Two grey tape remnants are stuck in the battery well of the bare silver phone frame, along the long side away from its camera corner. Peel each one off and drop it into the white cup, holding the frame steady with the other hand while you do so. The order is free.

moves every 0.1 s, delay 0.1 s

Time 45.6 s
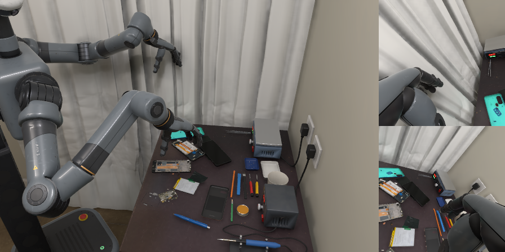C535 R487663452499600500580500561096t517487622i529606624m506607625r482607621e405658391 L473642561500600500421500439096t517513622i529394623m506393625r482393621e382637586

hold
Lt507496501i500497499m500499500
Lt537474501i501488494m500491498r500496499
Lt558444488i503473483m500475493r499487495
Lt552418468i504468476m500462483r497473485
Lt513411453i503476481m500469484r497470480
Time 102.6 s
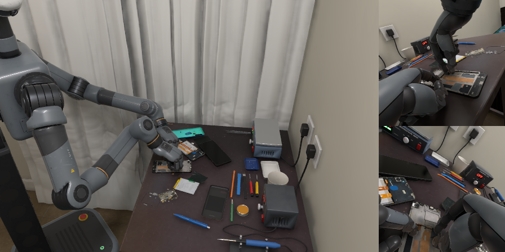C535 R480720489505600505594497465000t517537624i524557625m506544575r487540567e408683418 L471726511495592460423522560000t536422595i529390621m506460565r487463559e372670566

Li499515504
R501503500 Li499515504
Li499515504
R501501500 Li499515504
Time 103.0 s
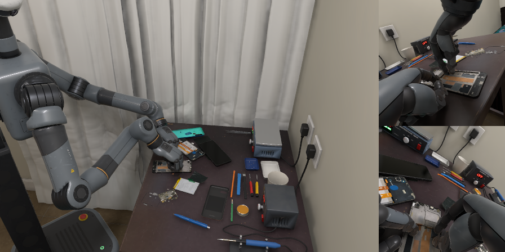C535 R480720489505600506594497465000t517537624i524557625m506544575r487540567e407683418 L471726511495592460423522560000t536422595i530390621m506460565r487463559e372670566

Li499515504
Li499515504
Li499515504
Rt500500499 Li499515504
Li499515504
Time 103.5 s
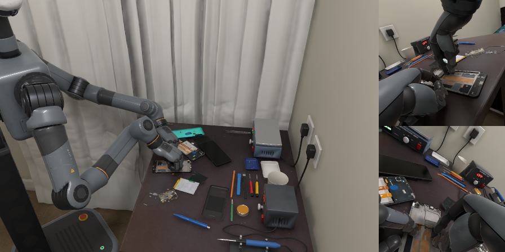C535 R480720489505600505594497465000t517537624i524557625m506544575r487540567e408683418 L471726511495592460423522560000t536422595i530390621m506460565r487463559e372670566

Li499515504
R502501500504500503500 Li499515504
R502501499507500507500t500500501 Li499515504
R502501499506500506500 Li499515504
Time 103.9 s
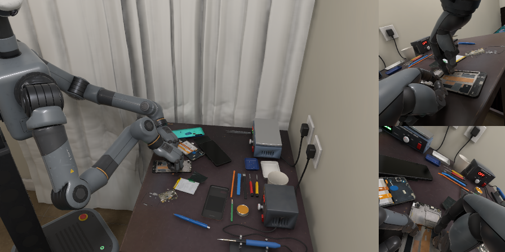C535 R480720489501599511594503465000t517536623i524557625m506544575r487540567e407683418 L471726511495592460423522560000t536422595i530390621m506460565r487463559e372670566

Li499515504
Li499515504
Li499515504
Li499515504
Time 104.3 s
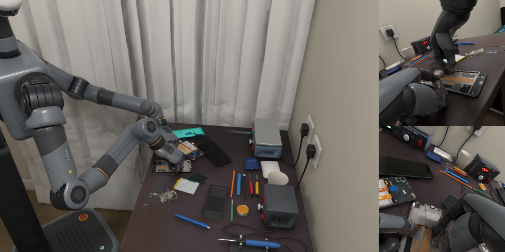C535 R481720489499599513594506465000t517537624i524557625m506544575r487540567e406683418 L471726511495592460423522560000t536422595i530390621m506460565r487463559e372670566

R500502501497500498500i500500499 Li499515504
R500502501494500495500
R500502501496500496500
hold
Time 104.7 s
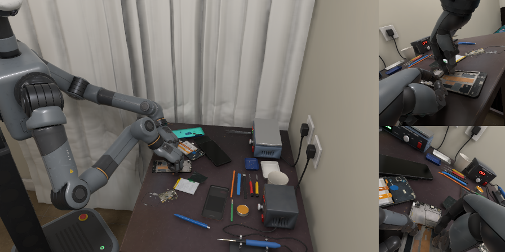C535 R480720489504600508594499465000t517537624i524556624m506544575r487540567e407683418 L471726511495592460423522560000t536422595i530390621m506460565r487463559e372670566

Ri500500501 Li499515504
R501502500500500500500 Li499515504
Rt500500499 Li499515504
Li499515504
R502502500499500501500t500499499 Li499515504
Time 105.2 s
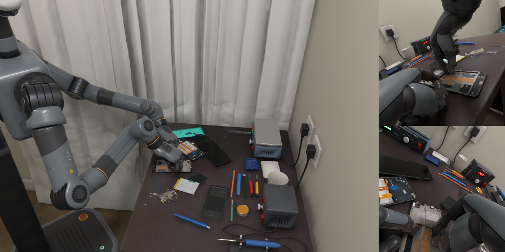C535 R480720489504600508594499465000t517537624i524556625m506544575r487540567e407683418 L471726511495592460423522560000t536422595i530390621m506460565r487463559e372670566

R502502500499500502500 Li499515504
Li499515504
Rt500500501 Li499515504
Ri500501500 Li499515504
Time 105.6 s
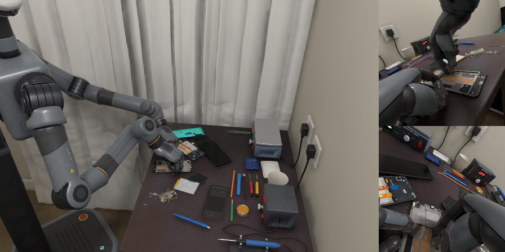C535 R480720489502600507594500465000t517536623i524556625m506544575r487540567e407683419 L471726511495592460423522560000t536422595i530390621m506460565r487463559e372670566

Li499515504
Li499515504
Li499515504
Rt500503500i500498500 Li499515504
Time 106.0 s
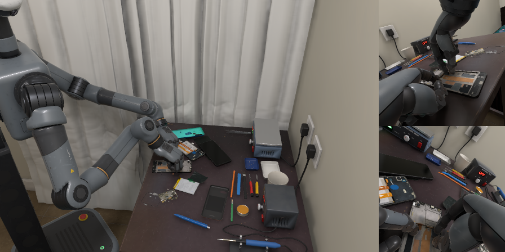C535 R480720489502600507594500465000t517536624i524556625m506544575r487540567e407683419 L471726511495592460423522560000t536422595i530390620m506460565r487463559e372670566

Rt500506500i500495500 Li499515504
Li499515504
Rt500504499i500497499
Rt501508498i500494498m500500497r500500498
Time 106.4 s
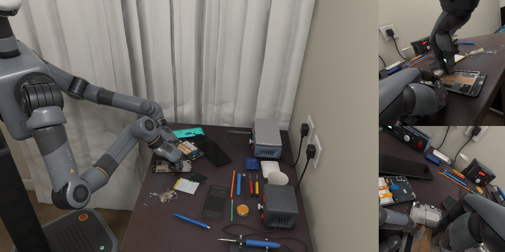C535 R480720489502600507594500465000t517539624i524553625m506544575r487540567e407683419 L471726511495592460423522560000t536422595i530390620m506460565r487463559e372670566

Rr500500497
Rm500500497
Rm500500497r500500497
Rm500500497r500500497 Li499515505
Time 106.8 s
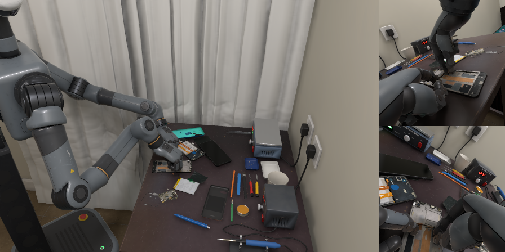C535 R480720489502600507594500465000t517541624i524552625m506544572r487540563e407683419 L471726511495592460423522560000t536422595i530390620m506460565r487463559e372670566

Rm500500497 Li499515505
Li499515505
Rm500500497r500501498 Li499515504
Li499514504
R502501499 Li499514504
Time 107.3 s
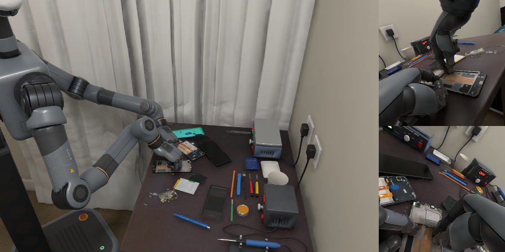C535 R480720489502600507594500465000t517541624i524552625m506544567r487541560e407683419 L471726511495592460423522560000t536422595i530390621m506460565r487463559e372670566

R502500500 Li499514504
R502499500 Li499514504
R502499500 Li499514504
R503498500 Li499514504
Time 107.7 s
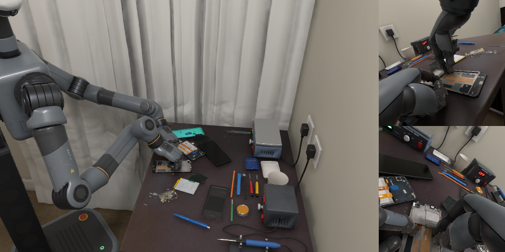C535 R480719489502600507594500465000t517541624i524552625m506544567r487541560e407683419 L471726511495592460423522560000t536422595i530390621m506460565r487463559e372670566

R503498500
R503498500 Li499514503
R503497499 Li499514503
R503495499 Li499514503
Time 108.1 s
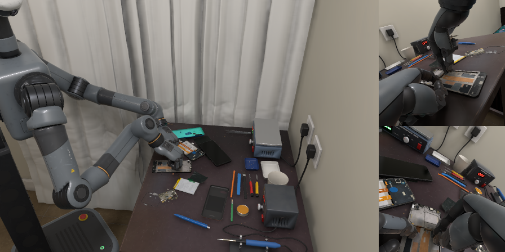C535 R481718489502600507594500465000t517541624i524552625m506544567r487541560e408683419 L471726511495592460423522560000t536422595i530390620m506460565r487463559e372670566

R503494500 Li499514504
R502493501 Li499515504
R502493501 Li499515504
R502492501
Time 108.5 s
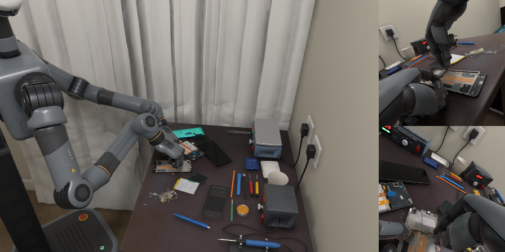C535 R482715489502600507594500465000t516541624i524552625m506544567r487541560e409683419 L471726511495592460423522560000t536422595i530390620m506460565r487463559e372670566

R502492500 Li499516505
R501492500t501504498 Li499516505
R501495500i500496498m500500501 Li499516505
Rr500500501 Li499515504
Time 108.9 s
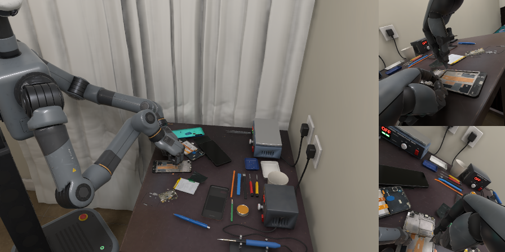C535 R482711489502600507594500465000t516541624i524552625m506544567r487541560e410683420 L471726511495592460423522560000t536422595i530390621m506460565r487463559e372670566

R501501500
Rm500500501
R502500500
R507494498500500499500e506497498
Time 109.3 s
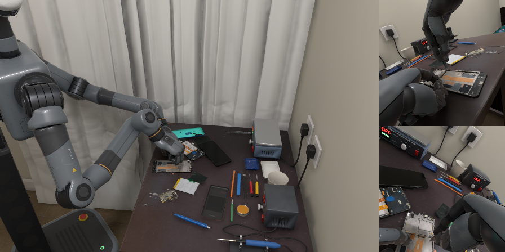C535 R482711489502600507594500465000t516541623i524552624m506544568r487541560e410683420 L471726511495592460423522560000t536422595i530390620m506460565r487463559e372670566

R515487496499500498500
R524483493499499497500
R532481491498499496500 Li499515505
R540481488497499496500
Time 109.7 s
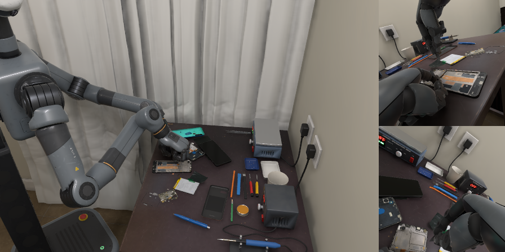C535 R491704486507600505594495466000t516541623i524552624m506544568r487541560e415681420 L471726511495592460423522560000t536422595i530390620m506460565r487463559e372670566

R546481487497499495500
R548483486497499495500e523487499 Li499515504
R549484485497498494500e522485498 Li499514504
R549486485498498494500e520486499 Li499514504
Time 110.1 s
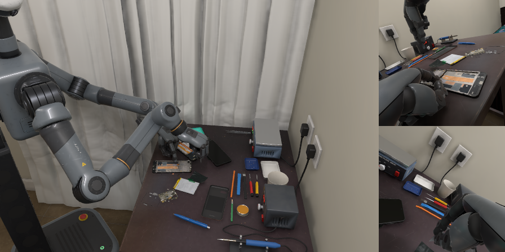C535 R511696480514599501594487468000t516541623i524552624m506544568r487541560e425675420 L471726511495592460423522560000t536422595i530390621m506460565r487463559e372670566

R550488485498499494500 Li499515504
R550489484497499494500 Li499514504
R550491485497498494500t501505499i499495499 Li499514504
R551493485497498494500m500500499
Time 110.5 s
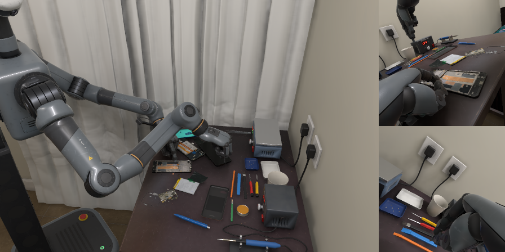C535 R532691473522598497593478471000t516541623i524552625m506544568r487541561e434670422 L471726511495592460423522560000t536422595i529390621m506460565r487463559e372670566

R551494484497499494500r500500499 Li499514503
R551496484497499493500t502506498e519486509 Li499514503
R551498484497499493500e519485511 Li499514503
R551500484498498494500e519486515
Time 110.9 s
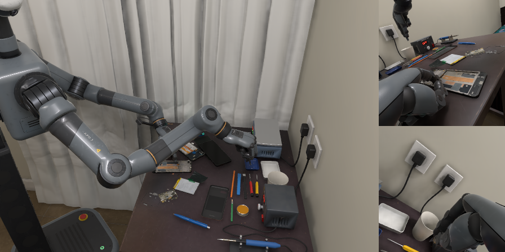C535 R554689466530595493592469474000t516541624i524551625m506544567r487541560e443664426 L471726511495592460423522560000t536422595i530390620m506460565r487463559e372670566

R550503485498498494500e519487519 Li499515504
R543510487498499495500 Li499516504
R535516490
R522521495 Li499516505
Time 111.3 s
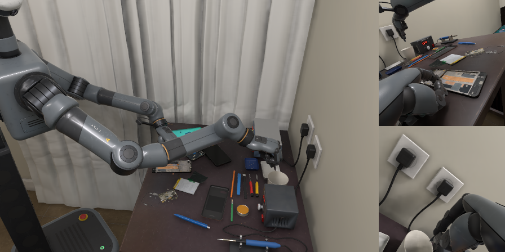C535 R573692460535593491590464476000t516541624i524551625m506544567r487541560e450659436 L471726511495592460423522560000t536422595i530390620m506460565r487463559e372670566

R510521498 Li499516505
R503515500 Li499516505
Li499516505
Li499516504
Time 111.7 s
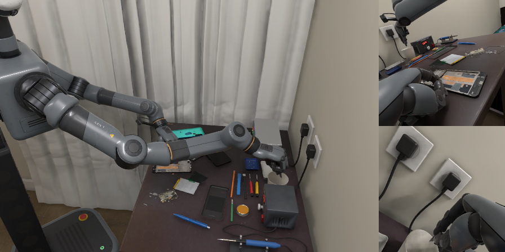C535 R575697459536593491590463476000t516541624i524551625m506544567r487541560e451659439 L471726511495592460423522560000t536422595i530390621m506460565r487463559e372670566

R501502500 Li499516504
Li499515504
Li499515504
R500502501t501503499i500497499 Li499515504
R498503504t500501500i500499500 Li499515504
R496504505t500499500i500501500 Li499515504
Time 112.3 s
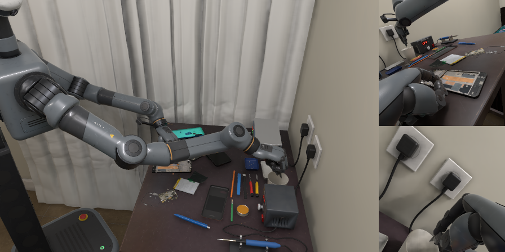C535 R575697460536593491590463476000t516540624i524551625m506544567r487541560e451659439 L471726511495592460423522560000t536422595i529390621m506460565r487463559e372670566

R496505504t500498500i500502500 Li499515504
R498504503t500498500i500503500 Li499515504
R500503502t501498500i501506501 Li499515504
Rt501493499i501512499m500500503r500499502 Li499515504
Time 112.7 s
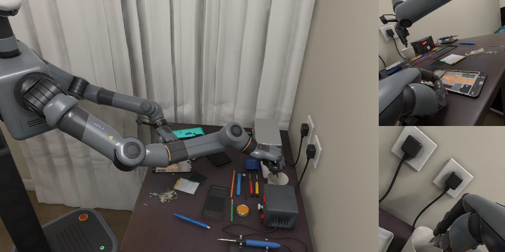C535 R573698461536593491590463476000t516538624i524550625m506544567r487541560e450660438 L471726511495592460423522560000t536422595i529390621m506460565r487463559e372670566

Rt501485499i501517499m500500505r500499505 Li499515504
Rt501481499i502519500m500500506r500499505 Li499515504
Rt501483498i501511500r500500504 Li499515504
Rt500488499m500500503r500500503 Li499515504
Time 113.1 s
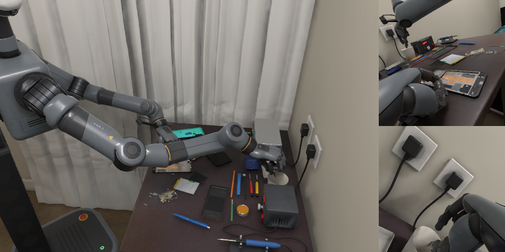C535 R573699461536593491590463476017t517522623i525569625m506544573r487540564e450660438 L471726511495592460423522560000t536422595i529390621m506460565r487463559e372670566

Li499514504
Rt500497500 Li499514504
Rt500501500 Li499514504
Rt500503501 Li499514504
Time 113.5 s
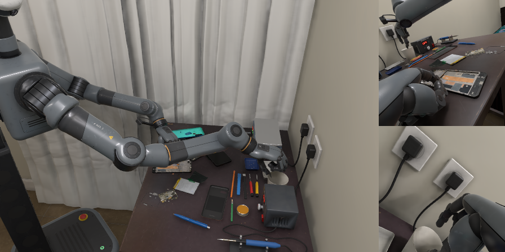C535 R573699461536593491590463476026t517514622i526570625m506544575r487540567e450660438 L471726511495592460423522560000t536422595i530390621m506460565r487463559e372670566

Rt500505501 Li499514504
Rt500505501 Li499514504
Rt500505501 Li499514504
Rt500504501 Li499514504
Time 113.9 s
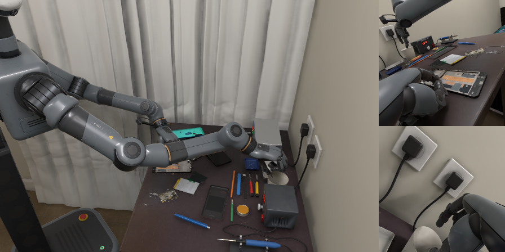C535 R573699461536593491590463476021t517519623i526570625m506544575r487540567e450660438 L471726511495592460423522560000t536422595i530390621m506460565r487463559e372670566

Rt499504500 Li499514504
Rt499503500 Li499514504
Li499514504
Li499514504
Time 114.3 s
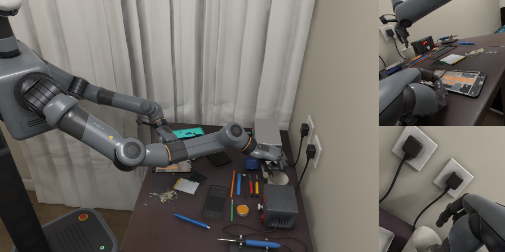C535 R573699461536593491590463476017t516523624i526570625m506544575r487540567e450660438 L471726511495592460423522560000t536422595i530390621m506460565r487463559e372670566

Li499514504
R502501500 Li499514504
R505501500 Li499514504
R508501501t500499500 Li499514504
R509502501 Li499514504
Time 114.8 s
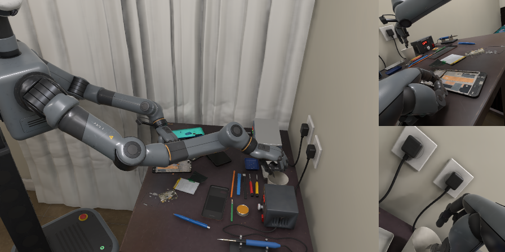C535 R574698461536593491590463476016t516524624i526570625m506544575r487540567e451660440 L471726511495592460423522560000t536422595i530390621m506460565r487463559e372670566

R507502501 Li499514504
Rt501499500 Li499514504
R502501500 Li499514504
Li499514504
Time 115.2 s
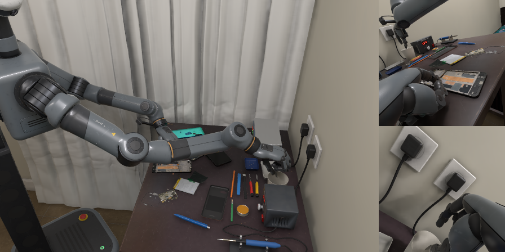C535 R576699461536593491590463476018t517523624i526570625m506544575r487540567e452659442 L471726511495592460423522560000t536422595i530390621m506460565r487463559e372670566

Li499514504
Li499514504
Li499514504
Li499514504
Li499514504
Li499514504
Li499514504
Rt499500500 Li499514504
Li499514504
Li499514504
Li499514504
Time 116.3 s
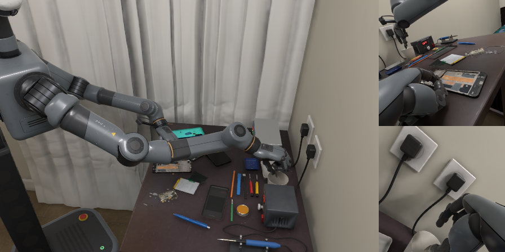C535 R576698461536593491590463476018t516522624i526570625m506544575r487540567e452659442 L471726511495592460423522560000t536422595i530390621m506460565r487463559e372670566

Li499514504
Li499514504
Li499514504
Li499514504
Rt501500500 Li499514504
Li499514504
Li499514504
Li499514504
Li499514504
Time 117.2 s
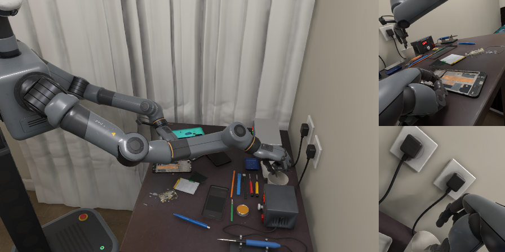C535 R576698461536593491590463476018t517522624i526570625m506544575r487540567e452659442 L471726511495592460423522560000t536422595i530390621m506460565r487463559e372670566

Rt500501500 Li499514504
Li499514504
Li499514504
Li499514504
Rt499500500 Li499514504
Li499514504
Li499514504
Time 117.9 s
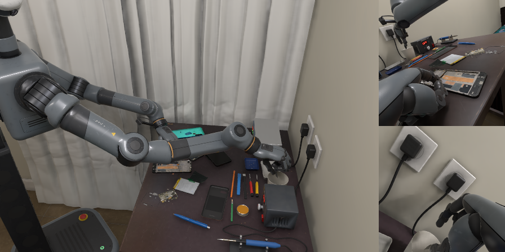C535 R576698461536593491590463476017t517523624i526570625m506544575r487540567e452659442 L471726511495592460423522560000t536422595i530390621m506460565r487463559e372670566

Li499514504
Rt500499500 Li499514504
Li499514504
Li499514504
Li499514504
Li499514504
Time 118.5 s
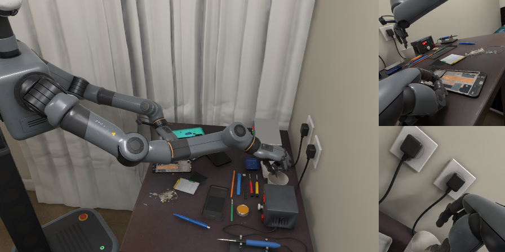C535 R576698461536593491590463476018t516522624i526570625m506544575r487540567e452659442 L471726511495592460423522560000t536422595i530390621m506460565r487463559e372670566

Li499514504
Li499514504
Li499514504
Li499514504
Li499514504
Rt501500499 Li499514504
Li499514504
Li499514504
Li499514504
Rt500500501 Li499514504
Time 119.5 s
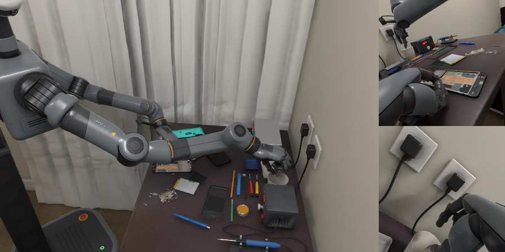C535 R576698461536593491590463476018t517522623i526570625m506544575r487540567e452659442 L471726511495592460423522560000t536422595i530390621m506460565r487463559e372670566

R501504501 Li499514504
R501510501 Li499514504
R501513502 Li499514504
R502509501 Li499514504
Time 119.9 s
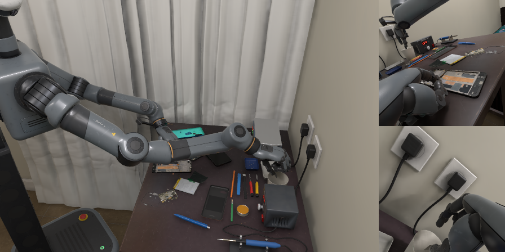C535 R576701462536593491590463476018t517522624i526570625m506544575r487540567e452659443 L471726511495592460423522560000t536422595i530390621m506460565r487463559e372670566

R502504500 Li499514504
Li499514504
Li499514504
Li499514504
Ri500497500 Li499514504
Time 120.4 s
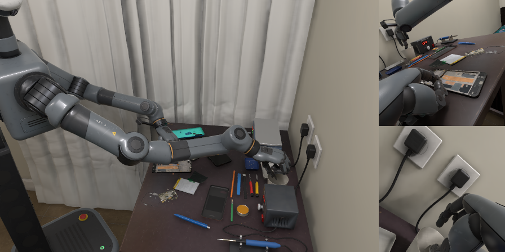C535 R576702462536593491590463476018t517522624i526570625m506544575r487540567e452659443 L471726511495592460423522560000t536422595i530390621m506460565r487463559e372670566

Rt499501500i499492499 Li499514504
Ri499487496 Li499514504
Ri499487496 Li499514504
Ri499488495 Li499514504
Ri499488494 Li499514504
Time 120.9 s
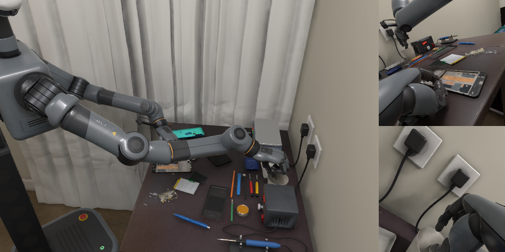C535 R576702462536593491590463476010t516523624i524556621m506544575r487540567e452659443 L471726511495592460423522560000t536422595i530390621m506460565r487463559e372670566

Ri499488494 Li499514504
Ri499489493 Li499514504
Ri499492494 Li499514504
Li499513504
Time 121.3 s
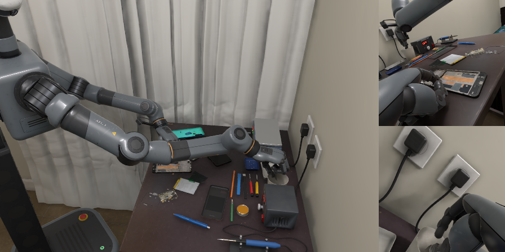C535 R576702462536593491590463476003t516523624i523541613m506544575r487540567e452659443 L471726511495592460423522560000t536422595i530390621m506460565r487463559e372670566

Ri500497496 Li499513504
Ri500497496 Li499514504
Ri500498496 Li499514504
Ri500498496 Li499514504
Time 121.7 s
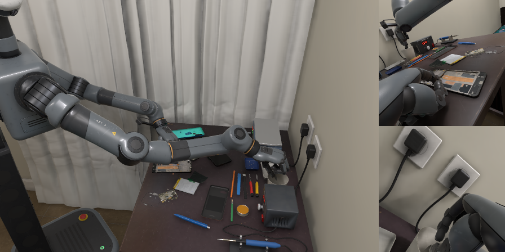C535 R576702462536593491590463476000t516523624i523537608m506544575r487540567e452659443 L471726512495592460423522560000t536422595i530390621m506460565r487463559e372670566

Li499514504
Li499514504
Li499514504
Li499514504
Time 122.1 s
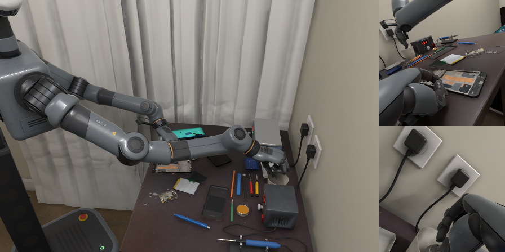C535 R576702462536593491590463476000t516523624i523535605m506544575r487540567e452659443 L471726511495592460423522560000t536422595i530390621m506460565r487463559e372670566

Li499514504
Li499514504
Rt499491500 Li499514504
Rt502508499 Li499514504
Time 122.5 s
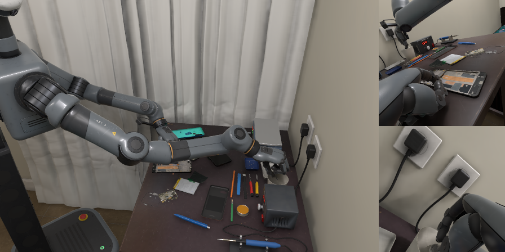C535 R576702462536593491590463476000t516523624i523535605m506544575r487540567e452659443 L471726511495592460423522560000t536422595i530390621m506460565r487463559e372670566

Rt503518497 Li499514504
Rt504521497 Li499514504
Li499514504
Li499514504
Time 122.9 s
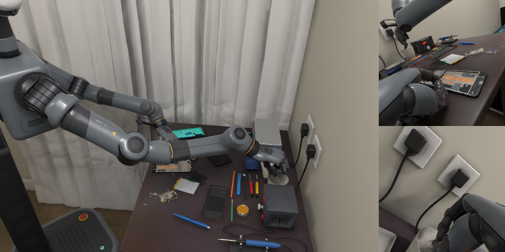C535 R576702462536593491590463476000t518532623i523537605m506544575r487540567e452659443 L471726511495592460423522560000t536422595i530390621m506460565r487463559e372670566

Li499515504
Li499515504
Li499515504
Li499514504
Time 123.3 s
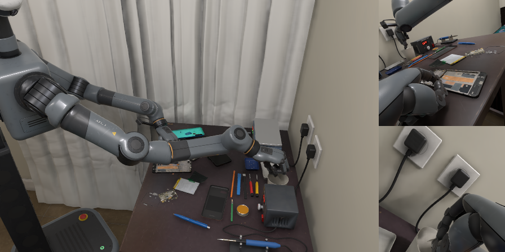C535 R576702462536593491590463476000t518532623i523538606m506544575r487540567e452659443 L471726511495592460423522560000t536422595i530390621m506460565r487463559e372670566

Li499514504
Li499514504
Li499514504
Rt498491500i502531519 Li499514504
Rt499491500 Li499514504
Li499514504
Rt499495500i501511503 Li499514504
